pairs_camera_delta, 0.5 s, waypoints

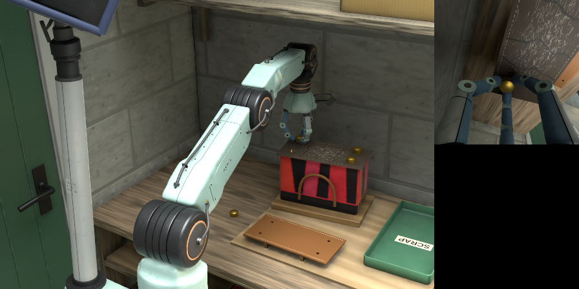R 244 -22 1818, 4 90 44, -63 37 -69, 21, tips 0 -19 146, 17 8 146, -15 9 145. Base. Camera 990, -5 -90 -44

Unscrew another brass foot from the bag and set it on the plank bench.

position x=-11 y=-20 z=-11 rotation rx=+4.1 ry=+8.8 rz=+2.8 grip=-14 thumb thumb_x=+0 thumb_y=+10 thumb_z=-5 index index_x=-13 index_y=-7 index_z=-6 middle middle_x=+10 middle_y=-7 middle_z=-5
